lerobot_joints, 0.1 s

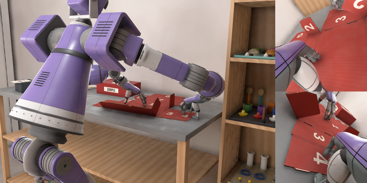R joints 78 50 -65 61 120 -65 -86, 537 -268 1, 4 15 -99, 22 96 15, 29, tips 16 16 107, 16 78 107, 6 43 74, -10 40 66. L joints 65 35 -54 99 52 -57 -1, 520 62 15, 3 -3 -100, -66 75 -4, 96, tips 15 12 123, 21 -106 124, 4 -106 125, -13 -107 122. Torso joints 439. Base. Camera -741 -844 433, 80 56 -21, 58 -82 1
{"right_j1.pos": 78.1, "right_j2.pos": 49.8, "right_j3.pos": -65.0, "right_j4.pos": 61.0, "right_j5.pos": 119.5, "right_j6.pos": -64.6, "right_j7.pos": -86.3, "right_grip.pos": 30, "right_thumb_x.pos": 16.3, "right_thumb_y.pos": 16.4, "right_thumb_z.pos": 106.7, "right_index_x.pos": 16.0, "right_index_y.pos": 77.5, "right_index_z.pos": 107.2, "right_middle_x.pos": 6.5, "right_middle_y.pos": 43.5, "right_middle_z.pos": 73.9, "right_ring_x.pos": -10.0, "right_ring_y.pos": 40.5, "right_ring_z.pos": 66.1, "left_j1.pos": 65.5, "left_j2.pos": 35.5, "left_j3.pos": -54.3, "left_j4.pos": 98.6, "left_j5.pos": 52.3, "left_j6.pos": -57.2, "left_j7.pos": -0.9, "left_grip.pos": 100, "left_thumb_x.pos": 14.7, "left_thumb_y.pos": 12.1, "left_thumb_z.pos": 123.0, "left_index_x.pos": 21.1, "left_index_y.pos": -105.7, "left_index_z.pos": 124.2, "left_middle_x.pos": 4.1, "left_middle_y.pos": -105.6, "left_middle_z.pos": 125.4, "left_ring_x.pos": -12.5, "left_ring_y.pos": -106.8, "left_ring_z.pos": 121.6, "t1.pos": 438.7, "forward.pos": 0.0, "left.pos": 0.0, "turn_left.pos": 0.0}

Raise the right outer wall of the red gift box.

{"right_j1.pos": 78.1, "right_j2.pos": 49.2, "right_j3.pos": -65.2, "right_j4.pos": 61.6, "right_j5.pos": 119.0, "right_j6.pos": -63.9, "right_j7.pos": -85.3, "right_grip.pos": 30, "right_thumb_x.pos": 15.9, "right_thumb_y.pos": 16.5, "right_thumb_z.pos": 106.1, "right_index_x.pos": 16.2, "right_index_y.pos": 77.6, "right_index_z.pos": 107.2, "right_middle_x.pos": 6.5, "right_middle_y.pos": 43.8, "right_middle_z.pos": 73.6, "right_ring_x.pos": -10.0, "right_ring_y.pos": 40.4, "right_ring_z.pos": 66.2, "left_j1.pos": 64.5, "left_j2.pos": 35.2, "left_j3.pos": -54.7, "left_j4.pos": 97.0, "left_j5.pos": 52.6, "left_j6.pos": -55.1, "left_j7.pos": -2.4, "left_grip.pos": 91, "left_thumb_x.pos": 16.7, "left_thumb_y.pos": -8.6, "left_thumb_z.pos": 127.8, "left_index_x.pos": 21.1, "left_index_y.pos": -105.7, "left_index_z.pos": 124.2, "left_middle_x.pos": 4.2, "left_middle_y.pos": -102.0, "left_middle_z.pos": 126.5, "left_ring_x.pos": -12.5, "left_ring_y.pos": -106.9, "left_ring_z.pos": 121.5, "t1.pos": 437.9, "forward.pos": 0.0, "left.pos": 0.1, "turn_left.pos": 0.0}
